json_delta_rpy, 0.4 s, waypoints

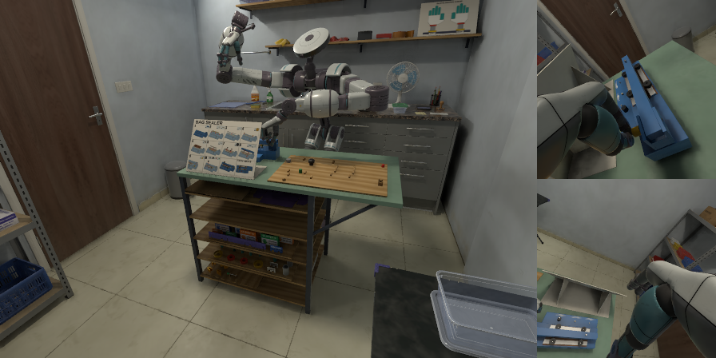R 650 -221 1370, -1 0 -100, 100 0 -1, 119, tips 21 -14 152, 30 130 154, 6 130 155. L 659 44 931, 3 -2 -100, -42 91 -3, 0, tips 21 -49 153, 26 -65 155, 8 -54 85. Base. Camera 1874 995 1395, -71 -57 -41, -61 79 -4

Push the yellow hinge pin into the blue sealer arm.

{"right": {"position": {"x": -0.1, "y": 0.2, "z": 0.2}, "thumb": {"thumb_x": 0.0, "thumb_y": 0.1, "thumb_z": 0.0}}, "left": {"position": {"x": -4.9, "y": -1.8, "z": 0.1}, "thumb": {"thumb_x": 0.8, "thumb_y": -3.4, "thumb_z": -1.0}, "index": {"index_x": 0.0, "index_y": 3.0, "index_z": -1.0}, "middle": {"middle_x": 0.0, "middle_y": 0.2, "middle_z": -0.4}}, "base": {"forward": 0.0, "left": -0.1, "turn_left": 0.0}}
